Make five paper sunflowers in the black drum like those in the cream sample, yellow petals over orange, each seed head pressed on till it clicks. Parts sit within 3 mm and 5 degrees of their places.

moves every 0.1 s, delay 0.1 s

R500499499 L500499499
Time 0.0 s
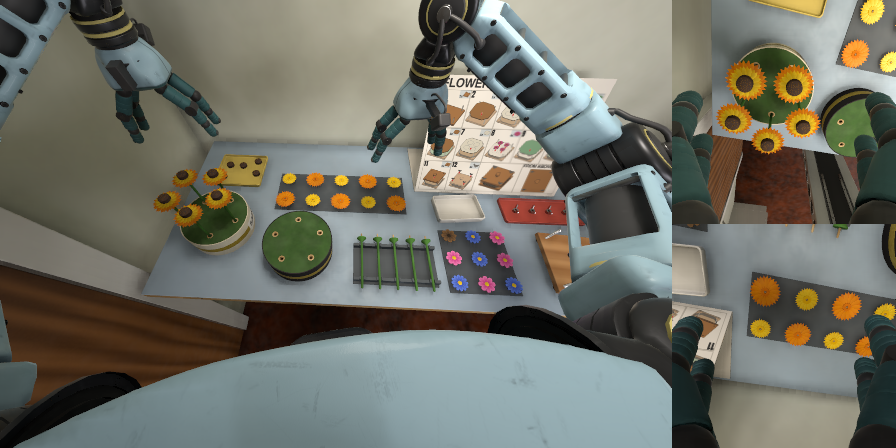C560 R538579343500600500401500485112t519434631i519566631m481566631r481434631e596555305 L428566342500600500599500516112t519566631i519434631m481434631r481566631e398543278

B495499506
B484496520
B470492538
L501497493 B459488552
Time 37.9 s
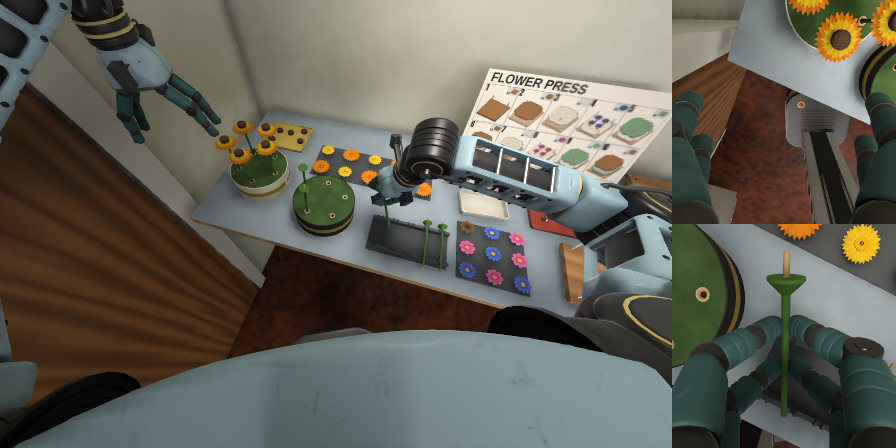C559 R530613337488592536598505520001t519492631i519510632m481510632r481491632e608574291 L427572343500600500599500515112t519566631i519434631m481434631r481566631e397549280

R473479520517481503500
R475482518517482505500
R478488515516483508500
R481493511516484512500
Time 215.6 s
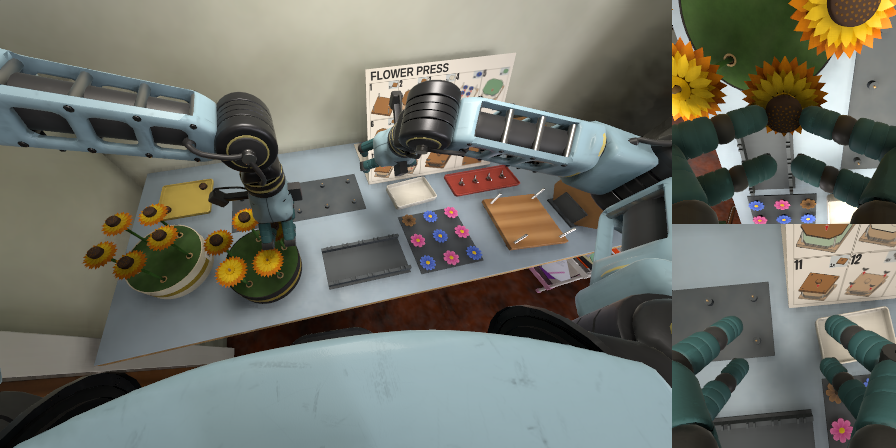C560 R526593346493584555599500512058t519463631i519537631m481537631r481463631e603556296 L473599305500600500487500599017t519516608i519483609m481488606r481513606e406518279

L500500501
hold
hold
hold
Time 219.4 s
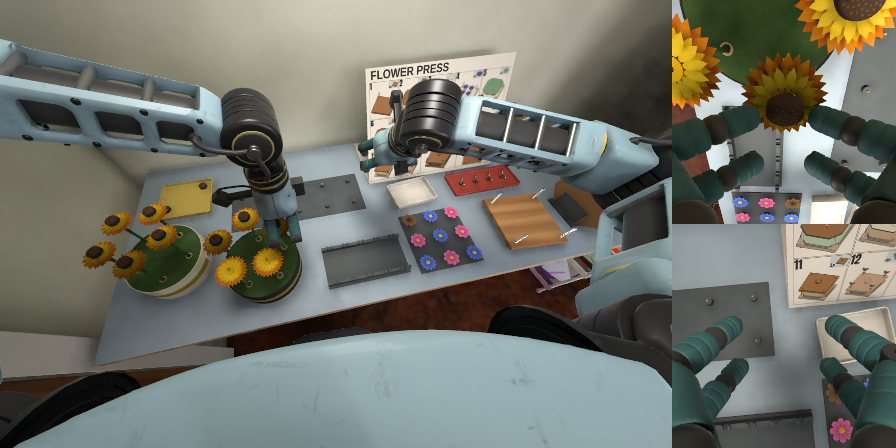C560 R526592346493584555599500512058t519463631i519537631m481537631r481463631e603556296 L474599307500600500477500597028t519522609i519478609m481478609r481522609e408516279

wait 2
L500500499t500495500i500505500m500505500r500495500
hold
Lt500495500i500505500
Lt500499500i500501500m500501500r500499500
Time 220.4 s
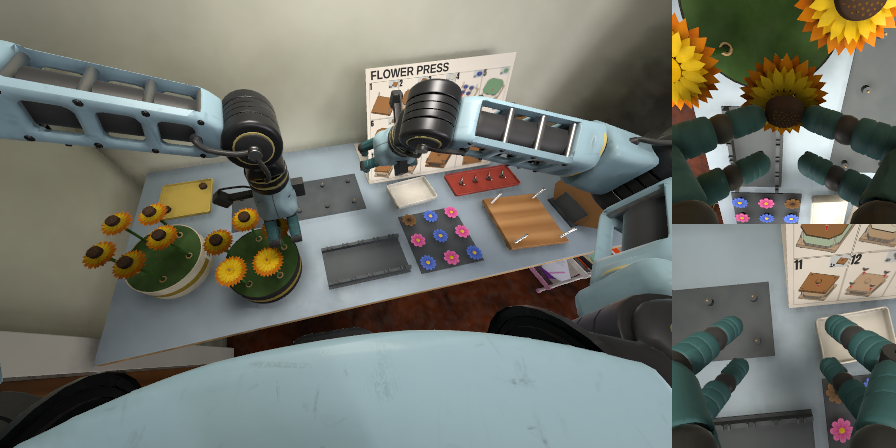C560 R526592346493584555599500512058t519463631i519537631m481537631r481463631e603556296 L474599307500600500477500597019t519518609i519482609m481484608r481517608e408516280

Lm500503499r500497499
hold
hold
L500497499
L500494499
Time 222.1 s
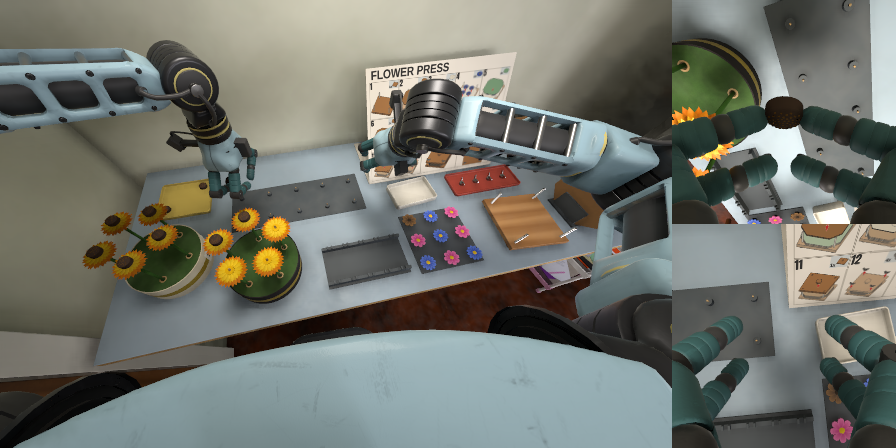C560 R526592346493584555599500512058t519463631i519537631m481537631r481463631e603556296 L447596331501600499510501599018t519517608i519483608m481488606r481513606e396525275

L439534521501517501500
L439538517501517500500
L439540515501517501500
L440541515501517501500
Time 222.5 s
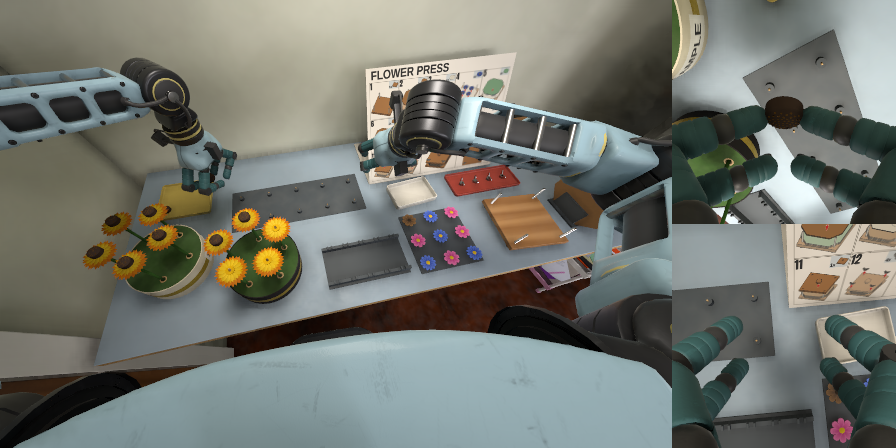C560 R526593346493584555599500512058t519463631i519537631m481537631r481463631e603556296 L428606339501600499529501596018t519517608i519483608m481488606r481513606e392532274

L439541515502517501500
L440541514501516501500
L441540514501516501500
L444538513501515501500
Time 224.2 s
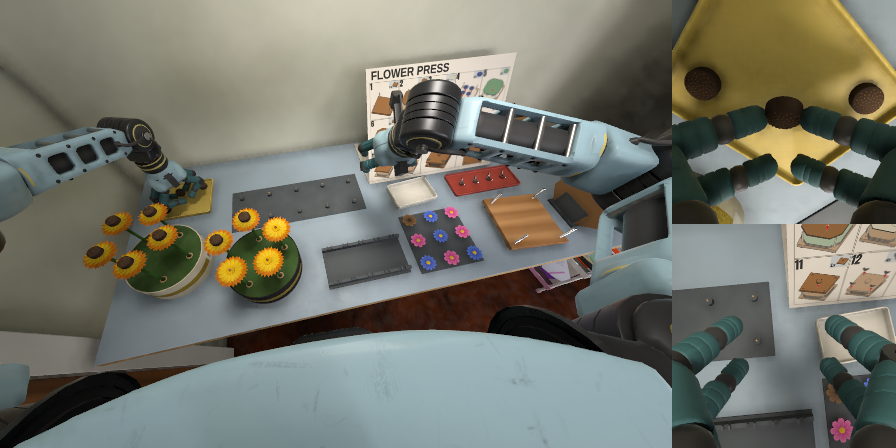C560 R526593346493584555599500512058t519463631i519537631m481537631r481463631e603556296 L391634349500600500561501579018t519517608i519483608m481488606r481512606e392551277

L501510499
L501507499
L501504499
hold
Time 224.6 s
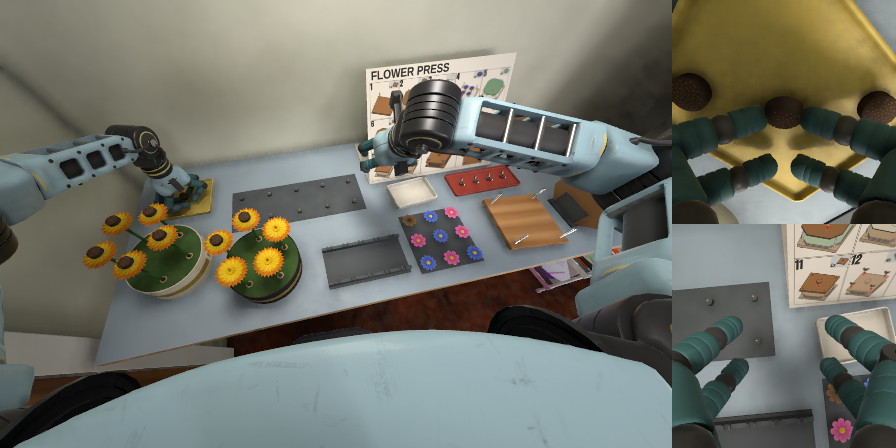C560 R526593346493584555599500512058t519463631i519537631m481537631r481463631e603556296 L391638349500600500561500579018t519517608i519483608m481488606r481512606e393553278

hold
hold
L500500499501499499500t500498499i500505497
Lt500499500i500502499
Lt500501500i500499500m500499500r500501500
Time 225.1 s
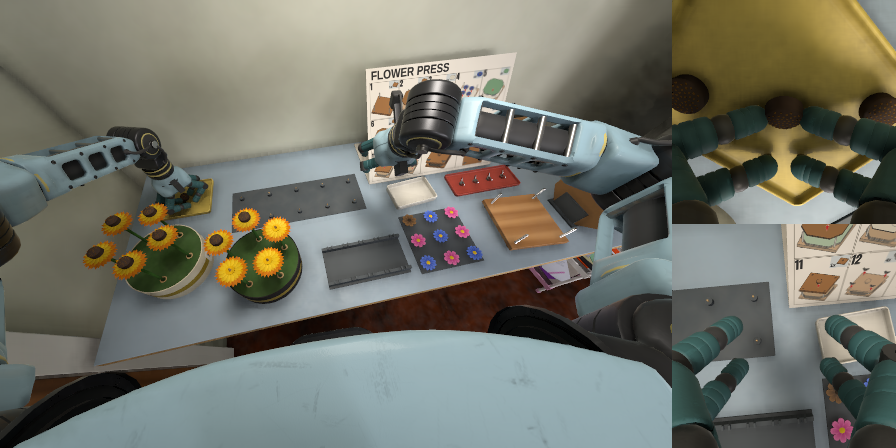C560 R526593346493584555599500512058t519463631i519537631m481537631r481463631e603556296 L391638349500600500561500580018t519517608i519483608m481488606r481512606e393553278

Lt500503500i500497500m500497500r500503500
Lt500504500i500496500m500495500r500505500
hold
L500494498m500495501r500505501
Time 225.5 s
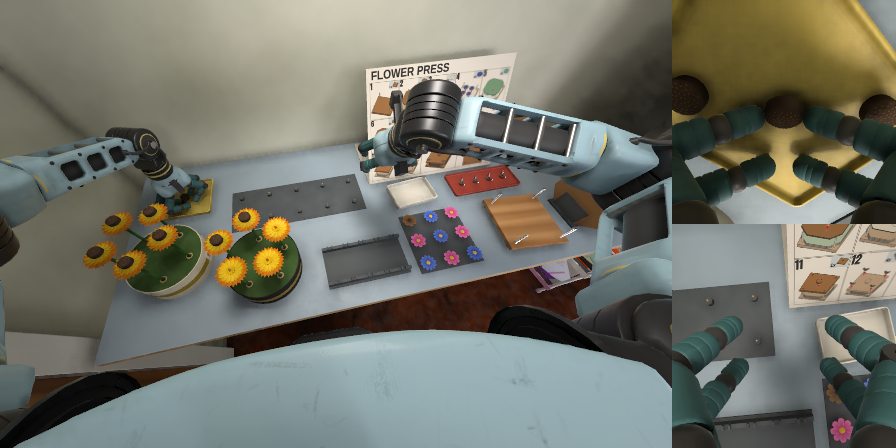C560 R526593346493584555599500512058t519463631i519537631m481537631r481463631e603556296 L391639349501600501560499580023t519520608i519480609m481486606r481515606e392553277

L500489498m500495502r500504502
L500483498m500495502r500504502
L500480499m500496502r500503502e499489501
L501481499
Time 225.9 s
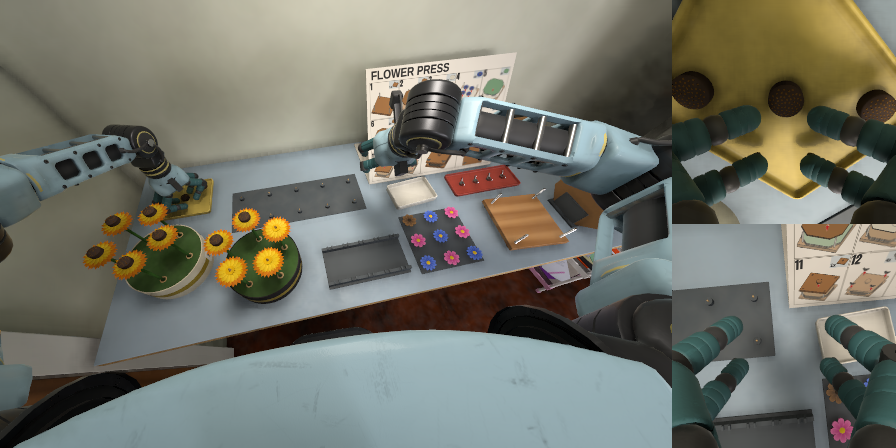C560 R526593346493584555599500512058t519463631i519537631m481537631r481463631e603556296 L391636348500600501560499580027t519521609i519478609m481480607r481520607e391552277

L501485499
Lr500501501
hold
hold
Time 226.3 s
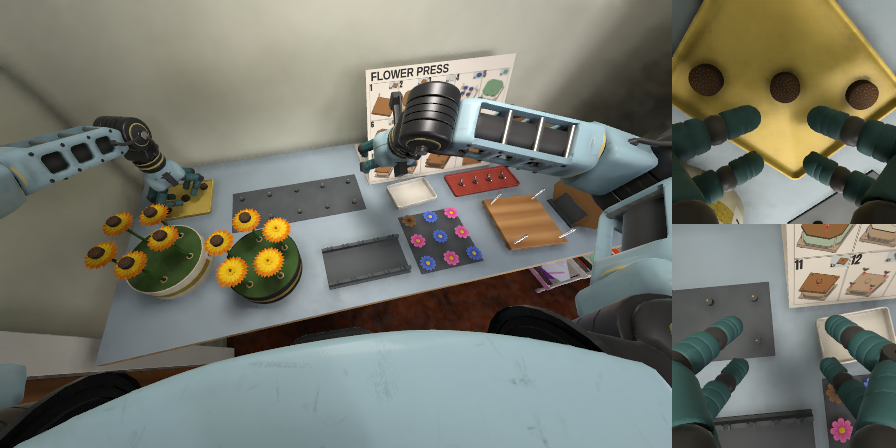C560 R526593346493584555599500512058t519463631i519537631m481537631r481463631e603556296 L391632349500600501560499580027t519521609i519478609m481478608r481521609e391549276

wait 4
L501498499
hold
hold
hold
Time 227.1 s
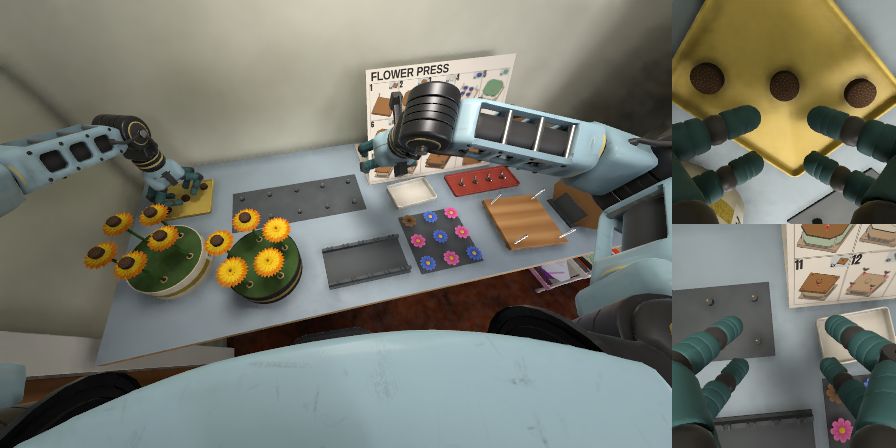C560 R526593346493584555599500512058t519463631i519537631m481537631r481463631e603556296 L391631349501600501560499580027t519521609i519478609m481478608r481522609e391549276

L499499500500501500500
L498499500499502500500
L498499501499503501500
L498499501
L499499500500502501500
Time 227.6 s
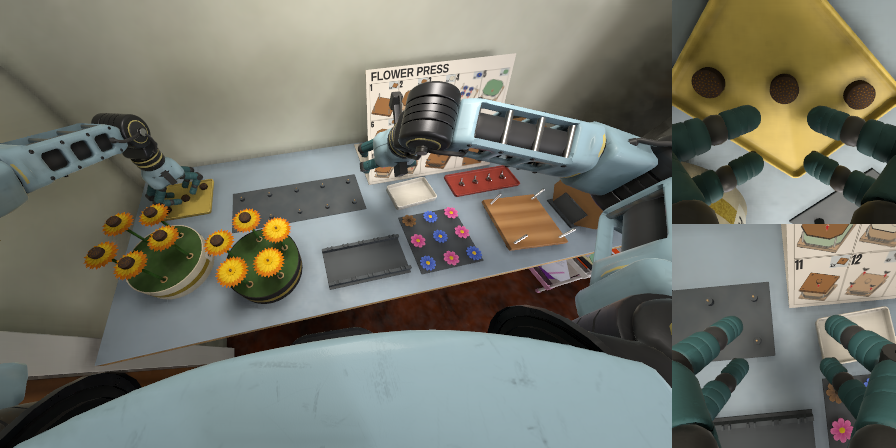C560 R526593346493584555599500512058t519463631i519537631m481537631r481463631e603556296 L391631349500600500562500579027t519521609i519478609m481478608r481522609e391549277

hold
hold
hold
L500504499
L500509499
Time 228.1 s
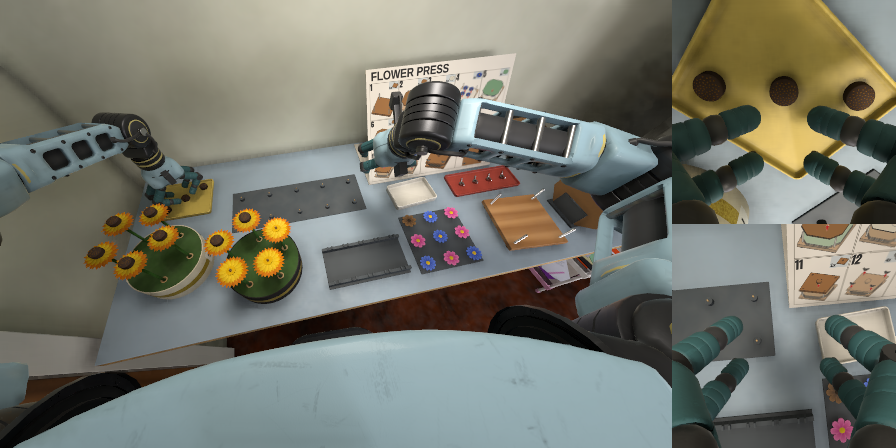C560 R526593346493584555599500512058t519463631i519537631m481537631r481463631e603556296 L390631349500600500563500578027t519521609i519478609m481478608r481522609e392549277

L500514499
L500516499
L500515499
L500514499
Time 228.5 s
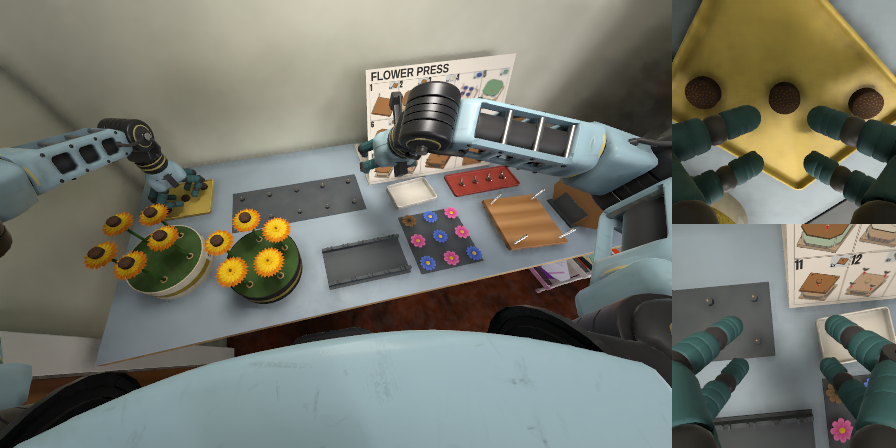C560 R526593346493584555599500512058t519463631i519537631m481537631r481463631e603556296 L390635349500600500563500578027t519521609i519478609m481478608r481522609e393551278

L500512499
L500510499
hold
L501503499
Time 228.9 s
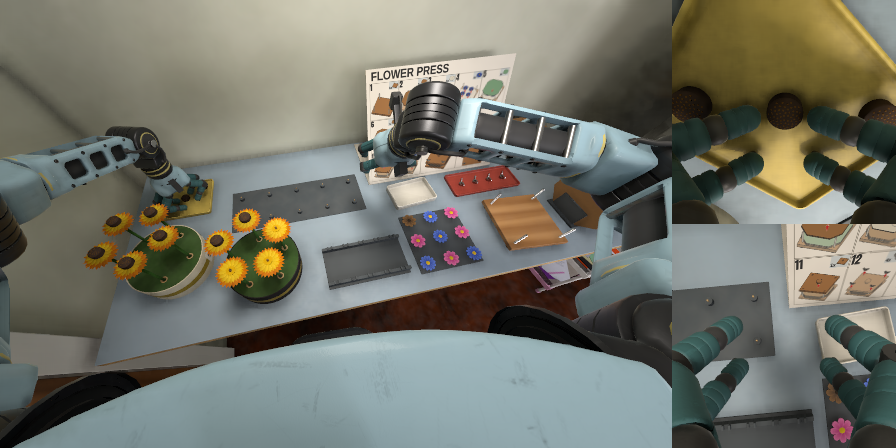C560 R526593346493584555599500512058t519463631i519537631m481537631r481463631e603556296 L390639349500600500563501578027t519521609i519478609m481478608r481522609e394554279

hold
Lt500501501
Lr500501501
Li500499501m500500501
Lt500496501i500504501m500504501r500496501
L501502498500500499500
Lt500495500i500505500m500505500r500495500
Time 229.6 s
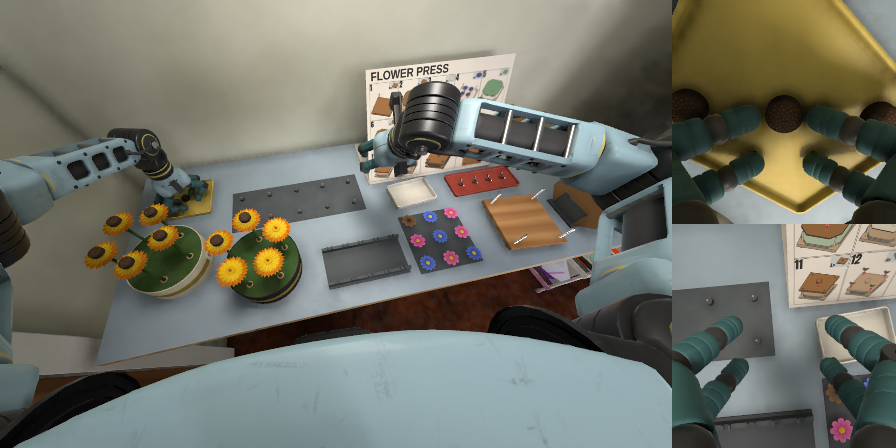C560 R526593346493584555599500512058t519463631i519537631m481537631r481463631e603556296 L390640350500600500563500578024t519520609i519479609m481480609r481520609e394554279

Lt500499500i500501500m500501500r500499500
Lt500499499i500503499m500502499r500498499
Lt500497498i500505497m500504497r500496497
hold
Lt500496499i500505498m500504498r500496498
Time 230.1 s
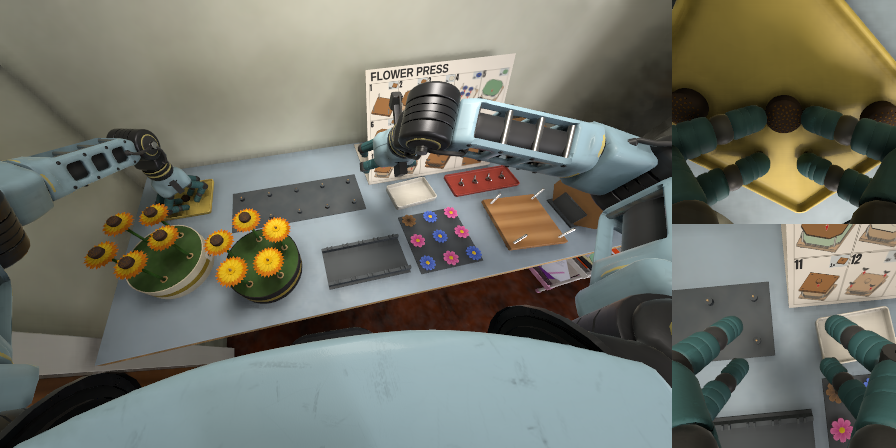C560 R526593347493584555599500512058t519463631i519537631m481537631r481463631e603556296 L390640350500600500563500578019t519517608i519482608m481483608r481516608e393554279

Lm500503499r500497499
Li500505498
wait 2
L500498498
L501494498
L504486497500499500500
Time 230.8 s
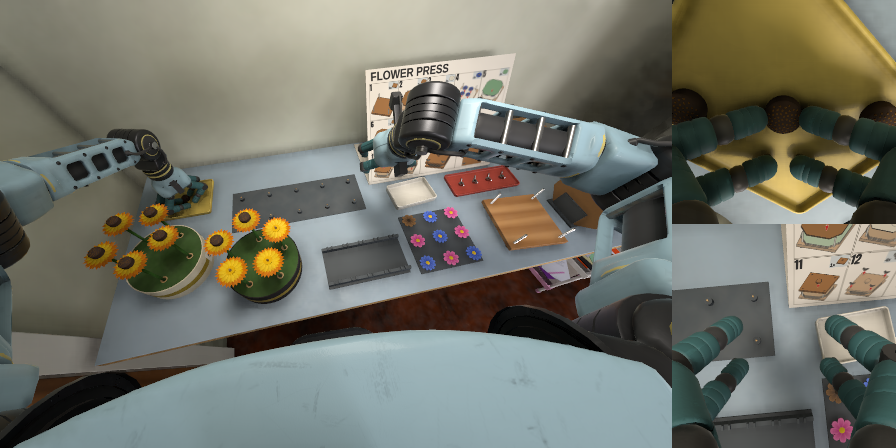C560 R526593346493584555599500512058t519463631i519537631m481537631r481463631e603556296 L390640350500600500563499578018t519516608i519483608m481488606r481512606e393554279

L509478496
L522470493500497500500
L536467490500495500500
L550465487499493500500
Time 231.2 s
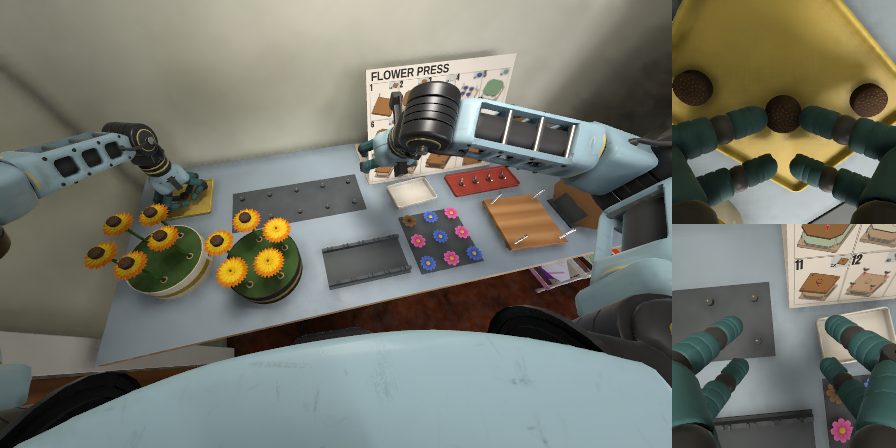C560 R526593346493584555599500512058t519463631i519537631m481537631r481463631e603556296 L393634349500600501562499579018t519516609i519483608m481488606r481512606e392551277

L559464484499492500500e499474496
L564464483499492500500e503474499
L566463482499492500500e507473502
L566463482499492500500
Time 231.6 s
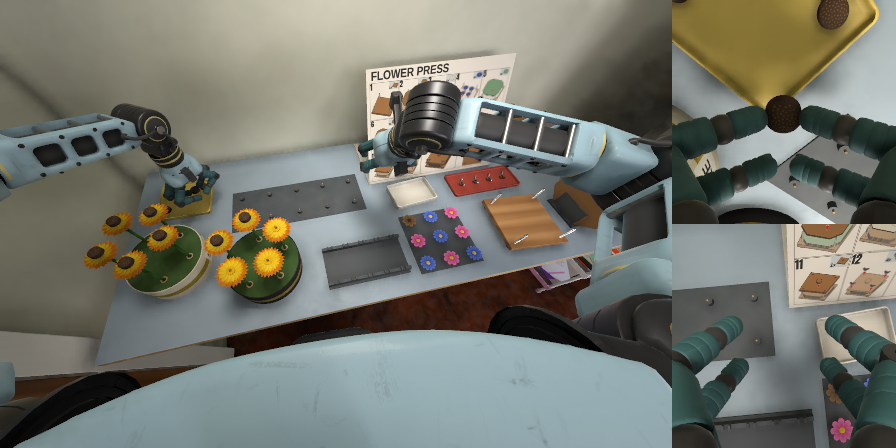C560 R526593346493584554599500512058t519463631i519537631m481537631r481463631e603556296 L409623345500600501555500583018t519517609i519483608m481488606r481512606e390542275

L567463482499491499500
L567464482499491499500
L566465481499491499500
L565467478499491500500
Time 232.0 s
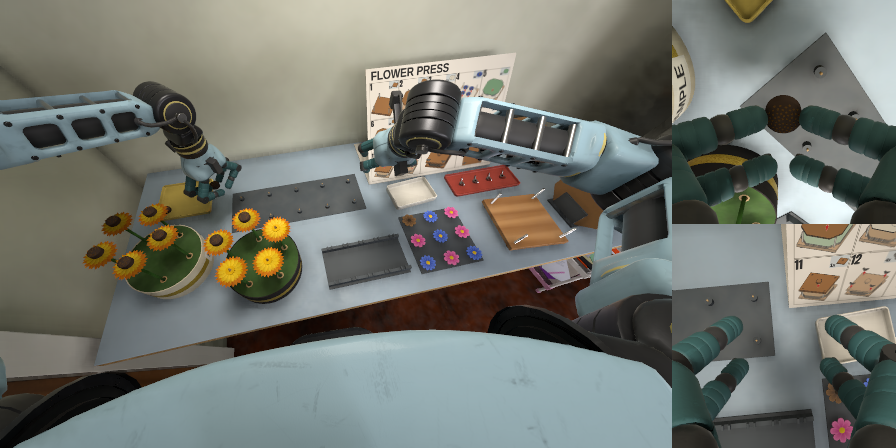C560 R526593346493584555599500512058t519463631i519537631m481537631r481463631e603556296 L430612339500600501547500588018t519517609i519483608m481488606r481512606e393534276

L564469473499491500500
L561475465499491500500e519479507
L557481456499491499500e517480504
L554486449500491499500
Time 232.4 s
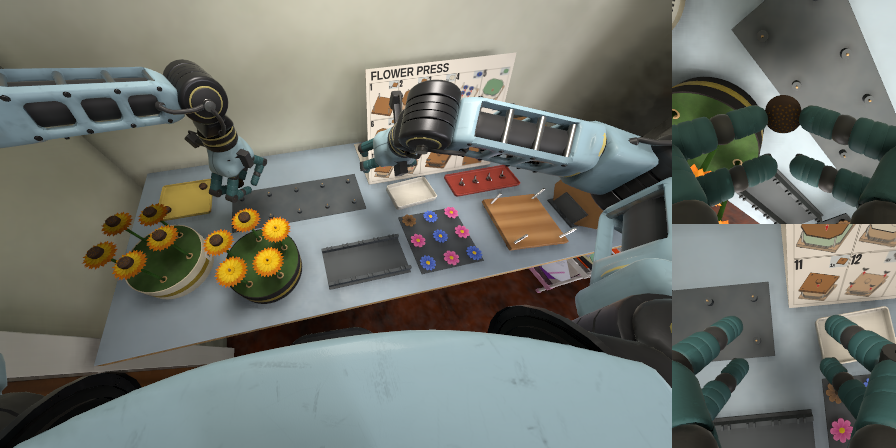C560 R526593346493584554599500512058t519463631i519537631m481537631r481463631e603556296 L450602332499600500538500592018t519517609i519483608m481488606r481512606e399528278

L553489445499491499500
L551490444499492499500
L548492447499492500500
L539493456499493500500
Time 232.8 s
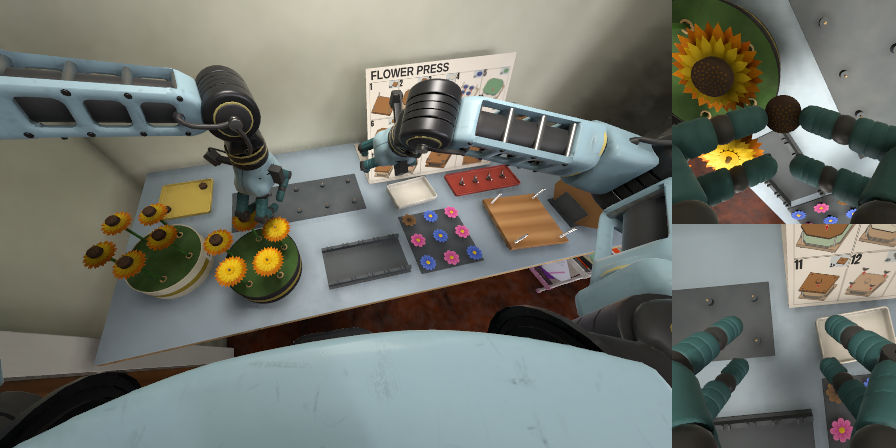C560 R526592346493584555599500512058t519463631i519537631m481537631r481463631e603556296 L467597316500600501529499596018t519517609i519483608m481488606r481512606e404521279

L529495467
L517497480499497499500
hold
hold
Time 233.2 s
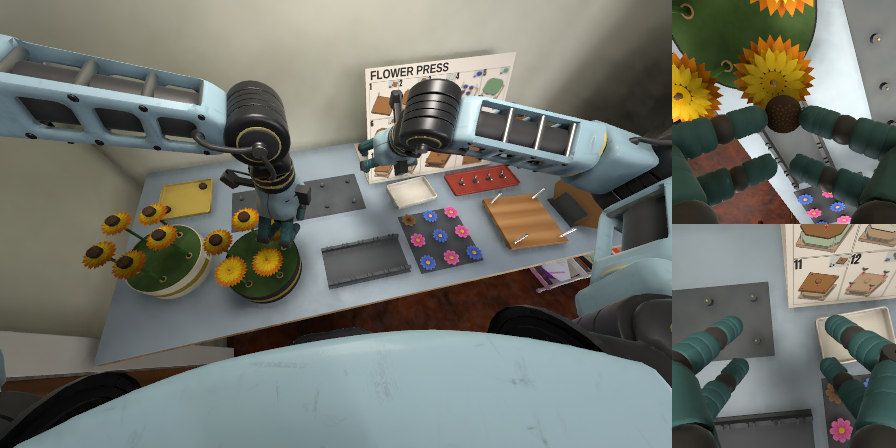C560 R526592347493584555599500512058t519463631i519537631m481537631r481463631e603556296 L478596304499600500523500597018t519517609i519483608m481488606r481512606e409517281

hold
hold
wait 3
L499500499t500496497i500505498
hold
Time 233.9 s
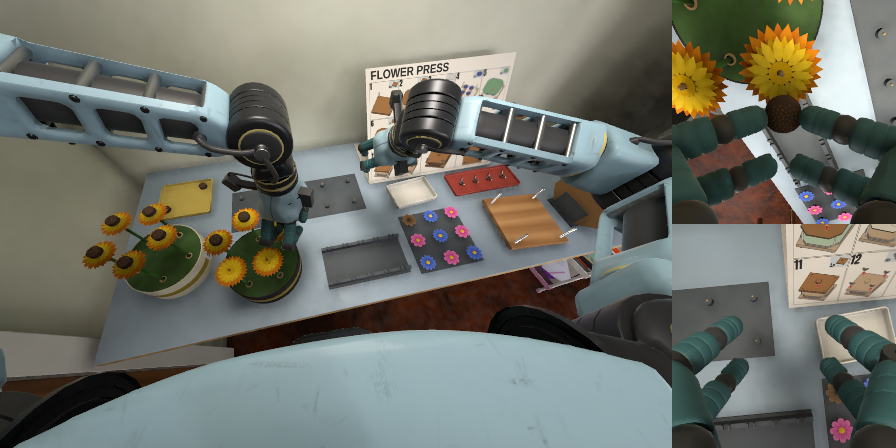C560 R526592346493584555599500512058t519463631i519537631m481537631r481463631e603556296 L479596303500600500523500597018t519517609i519483608m481488606r481512606e409517281

hold
L495500499
L491500500
L488500500
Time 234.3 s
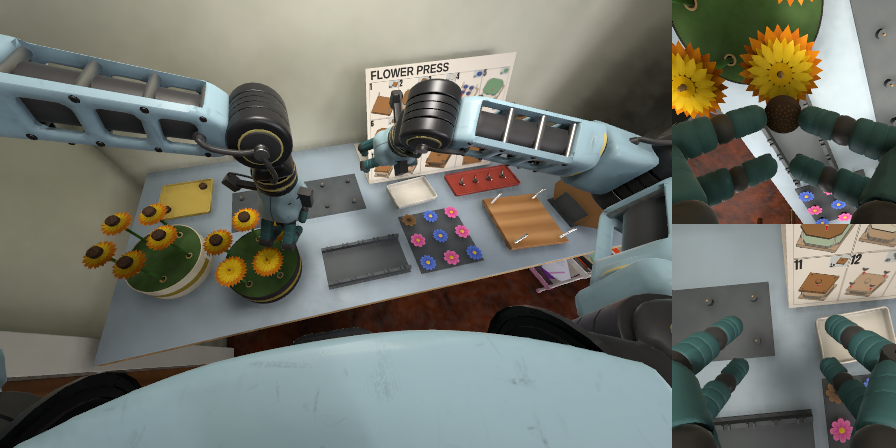C560 R526592346493584555599500512058t519463631i519537631m481537631r481463631e603556296 L478596303500600500523500597017t519516608i519482609m481488606r481512606e409517281

L487501500500501500500
L489501500
L492502500
L496503500
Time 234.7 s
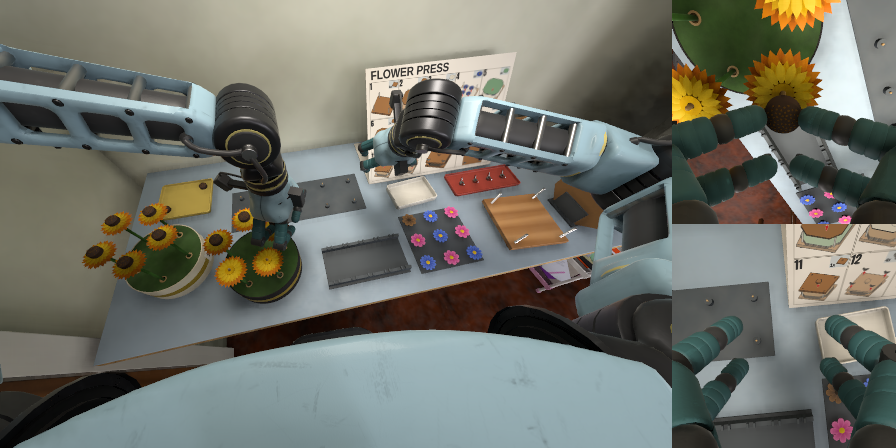C560 R526592346493584555599500512058t519463631i519537631m481537631r481463631e603556296 L475596304500600500523500597017t519516608i519482609m481488606r481512606e406518279

L498505499
L499507499
L499508499e502500502
L499507500t500498499i500506497
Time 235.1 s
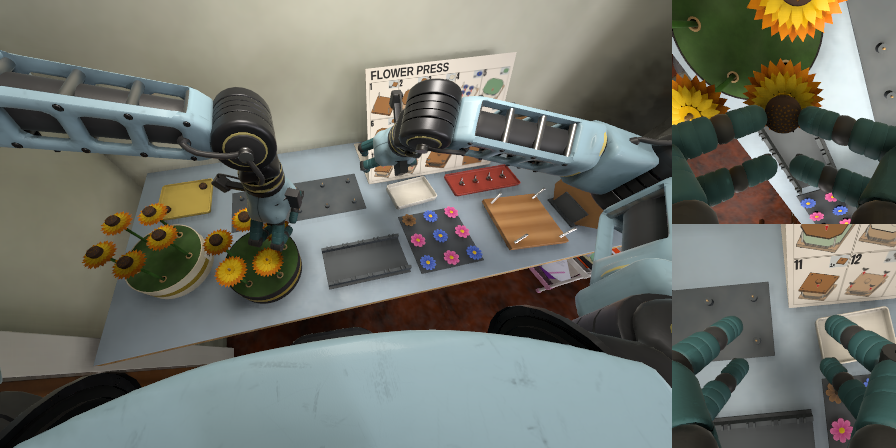C560 R526592346493584555599500512058t519463631i519537631m481537631r481463631e603556296 L474597304500600500523500597017t519516608i519482609m481488606r481512606e405519279

L499505500
L498503501
hold
L498500500
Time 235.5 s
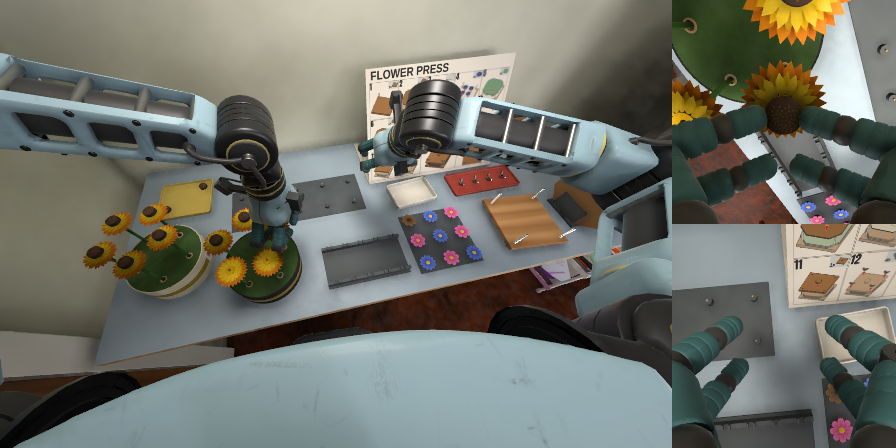C560 R526593346493584555599500512058t519463631i519537631m481537631r481463631e603556296 L473599304500600500523500597017t519516608i519483608m481488606r481512606e406519280

hold
L499499499
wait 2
Lt500498500i500503499
Lt500500499i500500499
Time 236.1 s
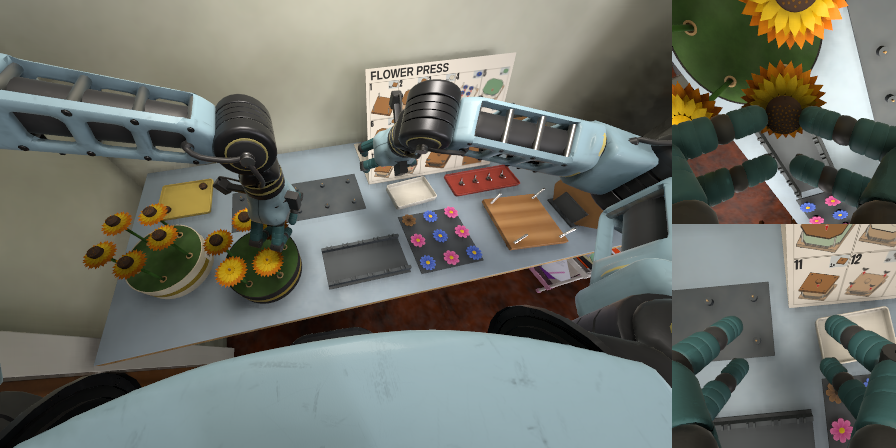C560 R526593347493584555599500512058t519463631i519537631m481537631r481463631e603556296 L473599305500600500523500597017t519516608i519483608m481488606r481512606e405519279

Lt500502500i500498500m500498500r500502500
Lt500503500i500497500m500497500r500503500
hold
hold
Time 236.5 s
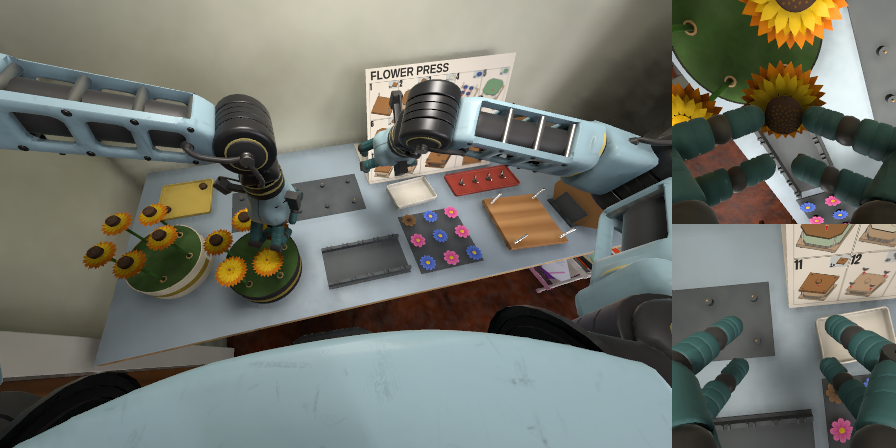C560 R526593347493584555599500512058t519463631i519537631m481537631r481463631e603556296 L473599305500600500523500597022t519519608i519480609m481486606r481513606e405519279

L500498499i500501500m500496501r500504501
L500494499i500501500m500496502r500505502
L500490499m500496502
L500487499m500497502r500503502
L499488499t500500501
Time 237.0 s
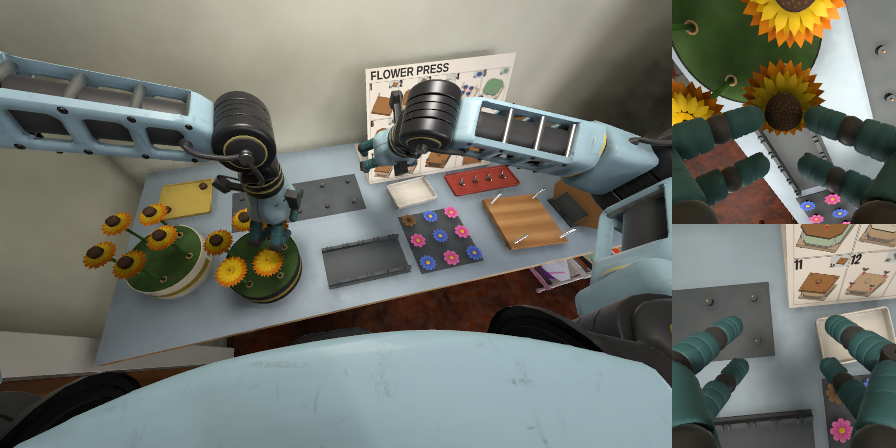C560 R526593346493584555599500512058t519463631i519537631m481537631r481463631e603556296 L473598305500600500523500597023t519520608i519480609m481482607r481518607e405518279

Lr500501501
Lm500499501
Li500499500
hold
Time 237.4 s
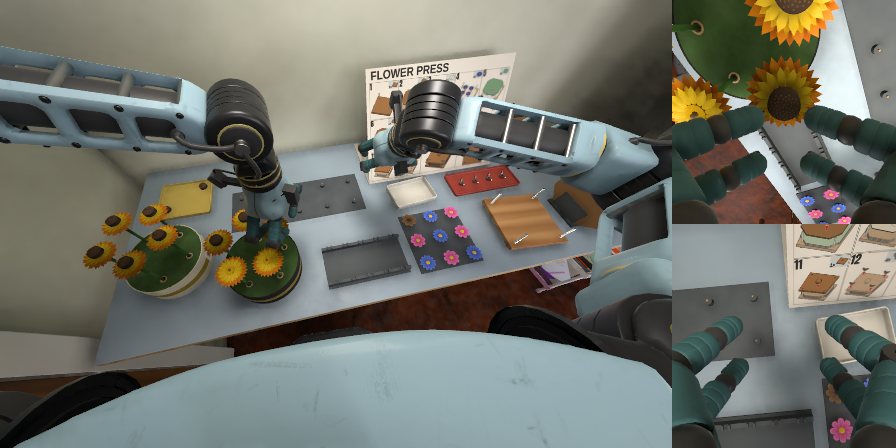C560 R526593346493584555599500512058t519463631i519537631m481537631r481463631e603556296 L473595305500600500523500597023t519520609i519480609m481481609r481519609e405518278

hold
L501500499t500495500i500505500m500505500r500495500
Li500505500
Lt500495500m500505500
L500501499501500500500t500495500i500505500m500505500r500495500
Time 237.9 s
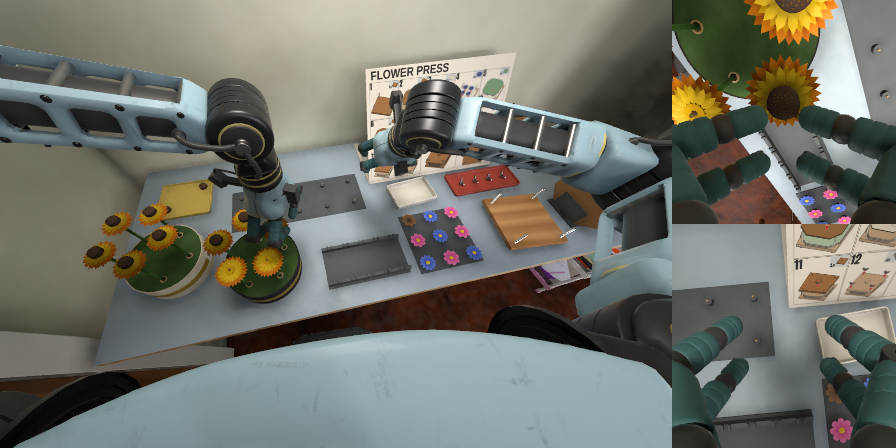C560 R526593346493584555599500512058t519463631i519537631m481537631r481463631e603556296 L473595305500600500523500597016t519516609i519483609m481484609r481516609e405518278

Lt500495500i500505500m500505500r500495500
L500501498t500495500m500505500
L500501498t500495500i500505500m500505500r500495500
L500502499t500495500i500505500m500505500r500495500
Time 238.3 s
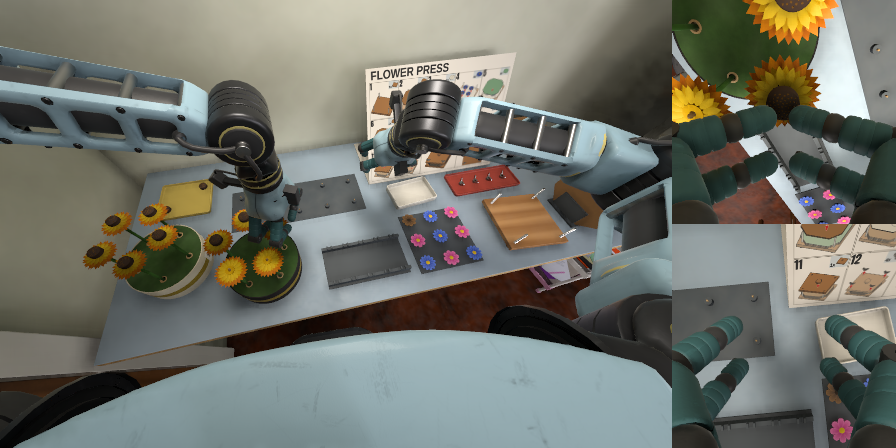C560 R526593346493584555599500512058t519463631i519537631m481537631r481463631e603556296 L473596305500600500523500597005t519510609i519488609m481489609r481511609e405518278

L500504499t500495500m500505500
L500506499i500505500m500505500r500495500
L499508499t500499500i500501500m500501500r500499500
L499510498t500498498i500503499m500503498r500497498
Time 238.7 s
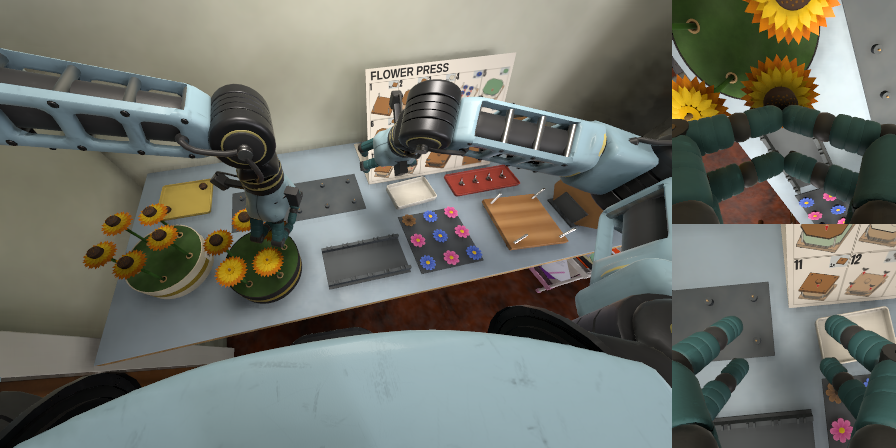C560 R526593346493584555599500512058t519463631i519537631m481537631r481463631e603556296 L473597305500600501523500597000t519505609i519493608m481494610r481507609e405518279

L499510499t500496497i500505497m500505495r500495496
L500510499r500494496
Lm500505496
hold
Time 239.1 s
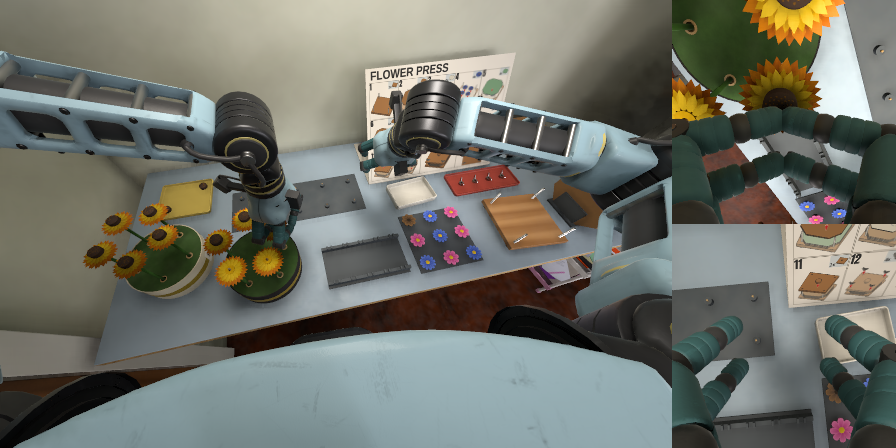C560 R526593347493584555599500512058t519463631i519537631m481537631r481463631e603556297 L473598305499600501523499597000t519504607i519493607m481494608r481506608e406519280

L499502499
L499498499
L499494499
L499491499
hold
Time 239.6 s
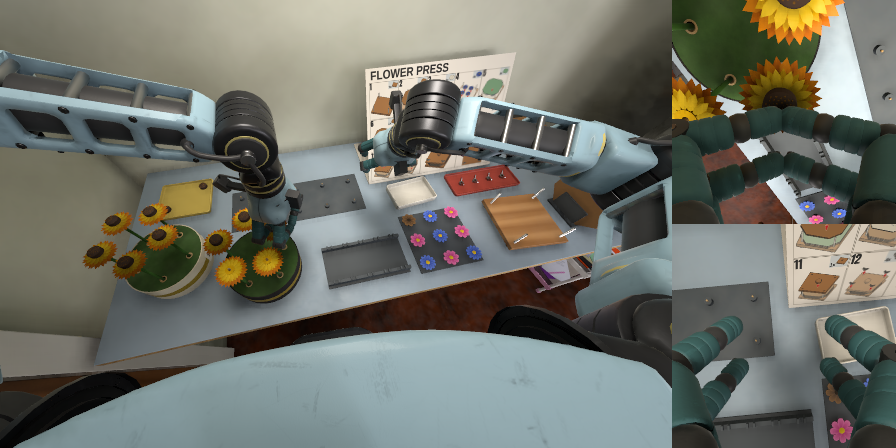C560 R526593347493584554599500512058t519463631i519537631m481537631r481463631e603556296 L473598305499600501523500597000t519504608i519493608m481494608r481506608e406518279

L499494498
hold
hold
hold
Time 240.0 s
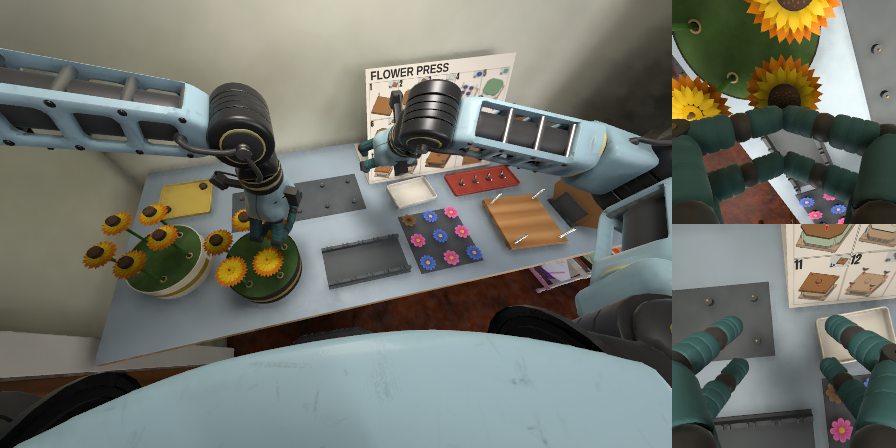C560 R526593346493584555599500512058t519463631i519537631m481537631r481463631e603556296 L473596305500600501523500597000t519505608i519493608m481494608r481506608e405518278

L498498501500499500500r500496497
L493496505t500502499i500500498m500500498r500501498
L482494515500497500500t500511500i500491500m500490500r500510500
L470495525500495500500t500517501i500485501m500484501r500516501
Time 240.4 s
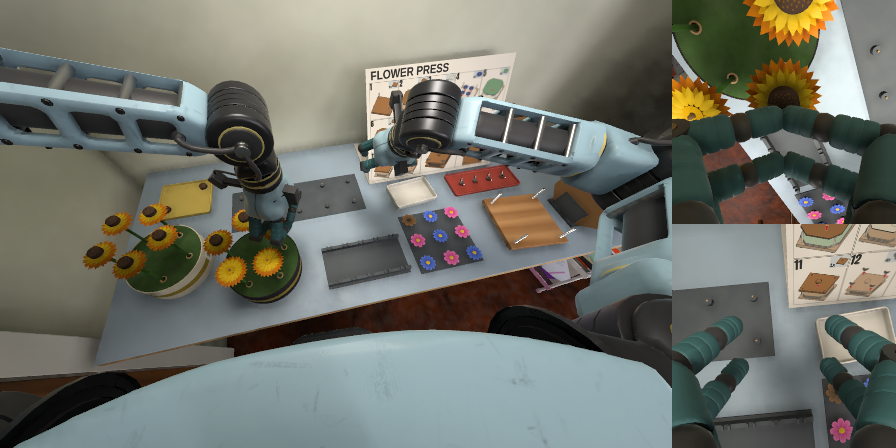C560 R526593346493584555599500512058t519463631i519537631m481537631r481463631e603556296 L473595305500600500523500597000t519505609i519493608m481494608r481506608e405518278

L458497535500493500500t500515501m500485501r500515501
L450499542500492500500i500490501r500510501e481510490
L446500545500492500500t500503500i500496500m500496500r500504500e483511491
L444501547500492500500e487511494
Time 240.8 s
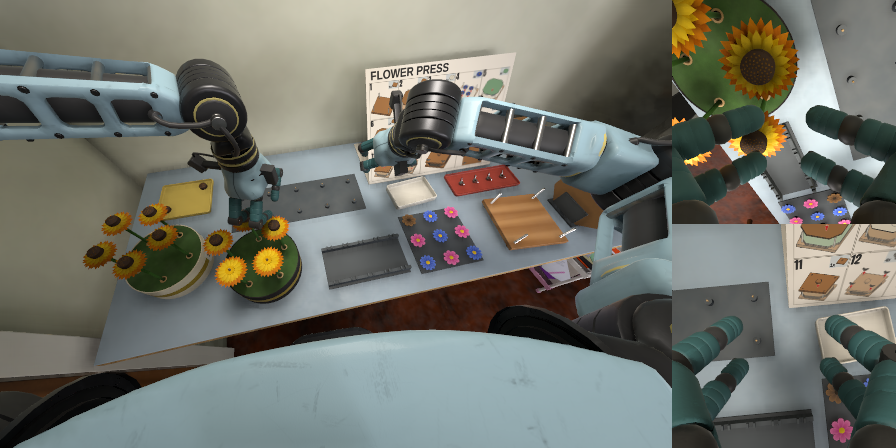C560 R526593347493584555599500512058t519463631i519537631m481537631r481463631e603556296 L462594315500600500517500599026t519521609i519479609m481479609r481521609e399521275

L443501547500492501500
L443501548501491501500
L442503546501490501500
L443506543501489501500
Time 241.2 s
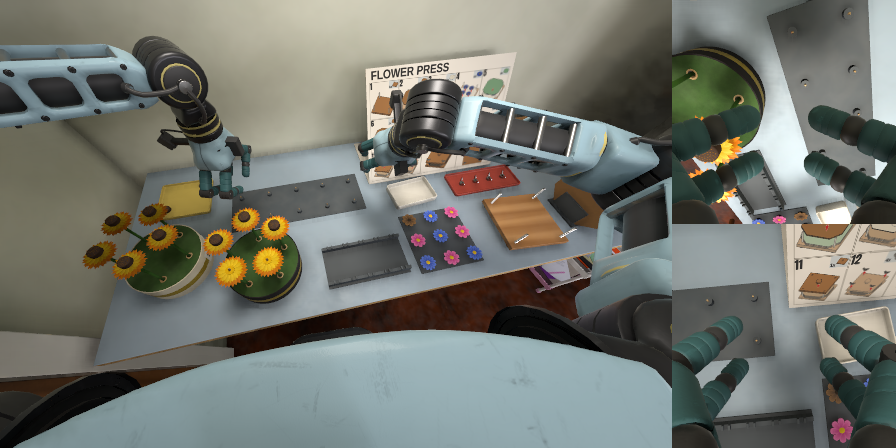C560 R526592346493584555599500512058t519463631i519537631m481537631r481463631e603556296 L444594330501600499508501600028t519522609i519478609m481478609r481522609e395524273

L442514533501486501500
L441522523501483501500
L440532513501479501500
L440538506501477501500
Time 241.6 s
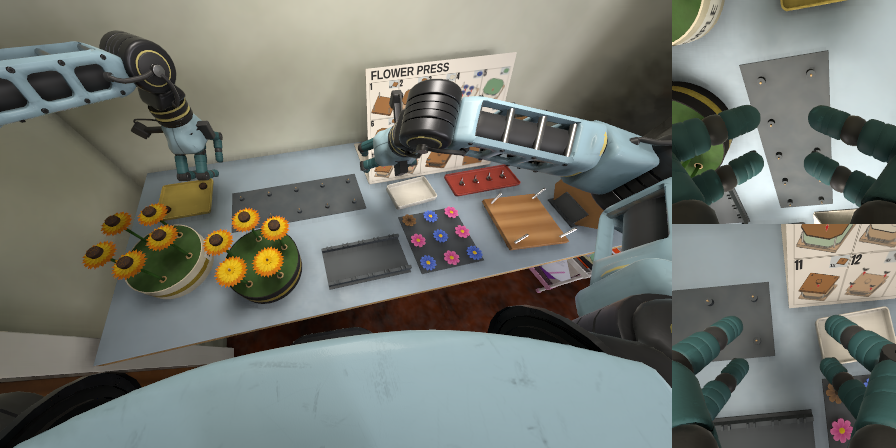C560 R526592346493584555599500512058t519463631i519537631m481537631r481463631e603556296 L426598342501600499494501600028t519522609i519478609m481478609r481522609e393529274

L440542502501475501500
L440544500501474501500
L440544499501474501500
L440544499500474501500
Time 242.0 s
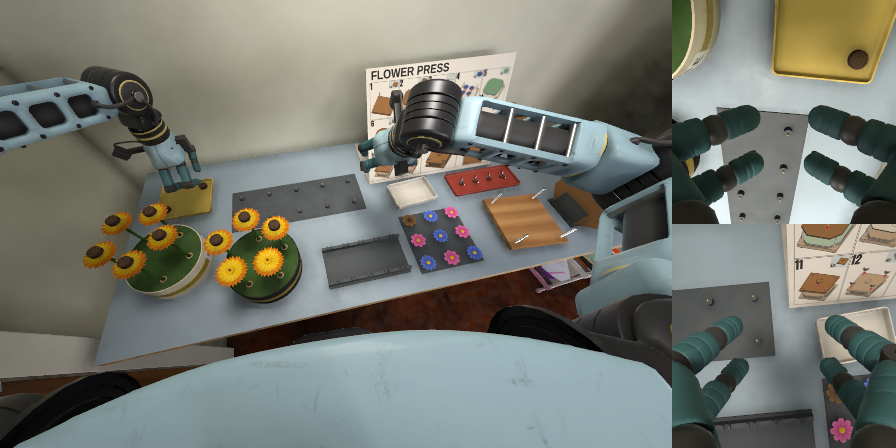C560 R526592346493584555599500512058t519463631i519537631m481537631r481463631e603556296 L407611344501600499468501595028t519522609i519478609m481478609r481522609e389536272

L442543499501475501500
L445541499501476501500
L455533499501480501500
L467524499501485501500
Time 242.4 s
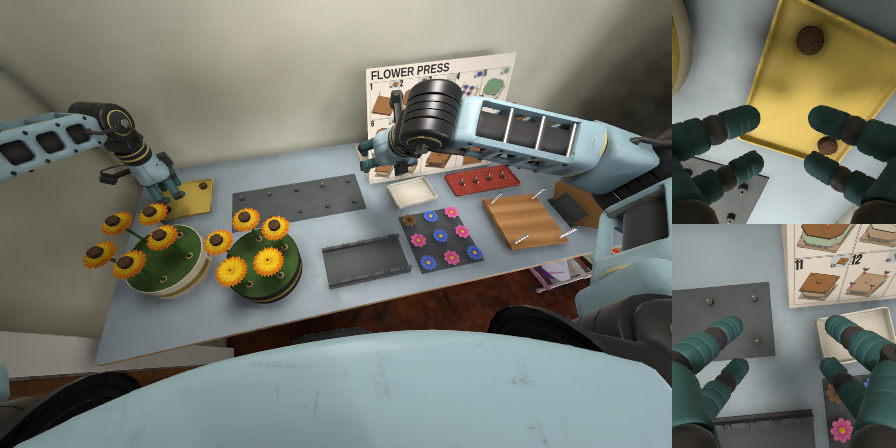C560 R526592346493584555599500512058t519463631i519537631m481537631r481463631e603556296 L389624344501600499443502582028t519522609i519478609m481478609r481522609e388544272

L481513499
hold
hold
L500500500
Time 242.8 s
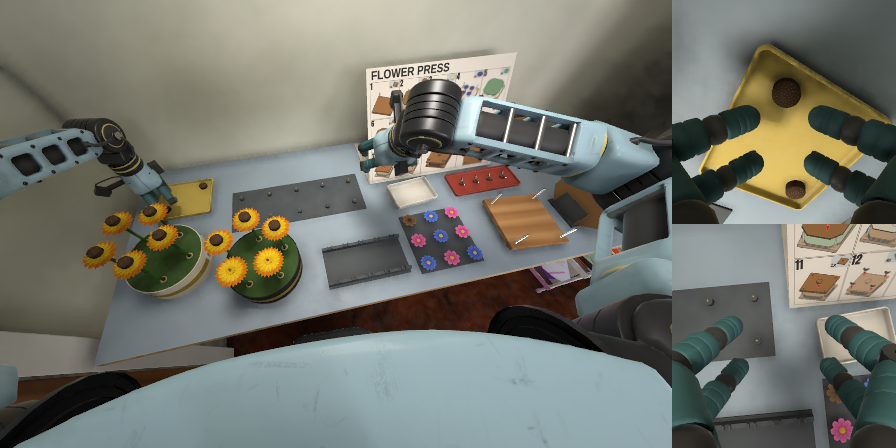C560 R526592346493584555599500512058t519463631i519537631m481537631r481463631e603556296 L380631344501600500433501574028t519522609i519478609m481478609r481522609e388548273

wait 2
L501498499
L501498499500500501500
L501497499
hold
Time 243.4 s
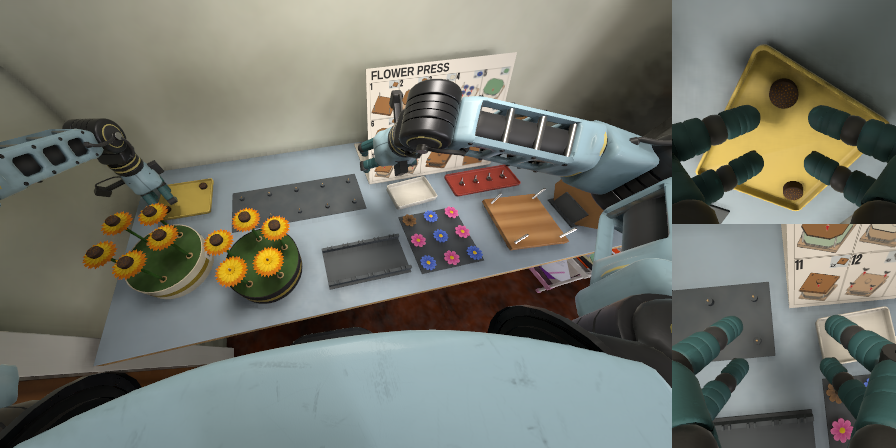C560 R526592346493584555599500512058t519463631i519537631m481537631r481463631e603556296 L380631345500600500433500574028t519522609i519478609m481478609r481522609e388548273

hold
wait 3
L501499499
L502499499
hold
